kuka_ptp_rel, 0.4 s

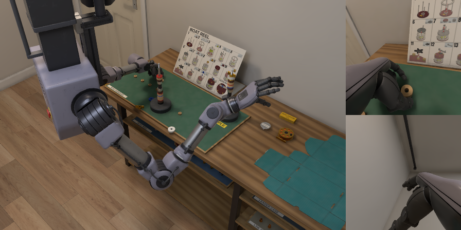R joints 26 14 111 138 30 -136, 685 -318 495, 92 -36 -18, 16 -9 98, 96, tips 15 -12 123, 26 105 124, 5 106 125, -16 106 122, -40 102 103. L joints 25 28 50 27 -36 43, 602 556 36, 36 -34 -87, -62 -78 5, 28, tips 15 -17 124, 23 -76 126, 5 -43 74, -11 -40 66, -27 -38 59. Torso joints 491. Base. Camera -134 -1170 1369, 32 68 -66, 90 -44 -1

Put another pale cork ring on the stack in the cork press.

L: PTP_REL {A1 1.60, A2 -0.47, A3 -3.59, A4 1.13, A5 1.55, A6 -2.29}
L: GRIP(23.0)
L: SET_thumb({thumb_x 0.0, thumb_y -2.3, thumb_z 0.0})
L: SET_index({index_x 0.4, index_y 1.9, index_z 0.0})
L: SET_middle({middle_x 0.0, middle_y -1.0, middle_z -0.1})
L: SET_ring({ring_x 0.2, ring_y 0.9, ring_z 0.6})
L: SET_little({little_x 0.2, little_y 0.1, little_z 1.6})
